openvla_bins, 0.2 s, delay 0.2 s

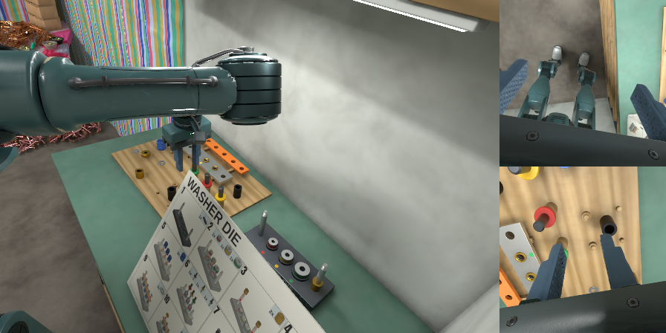R -163 -9 789, -12 77 62, -75 34 -57, 38. L -614 -292 571, -12 78 62, 96 -7 28, 110. Base. Camera 637, 12 -78 -62

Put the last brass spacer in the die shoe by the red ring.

94 121 142 128 128 128 87 128 128 128 128 128 128 255 128 128 128
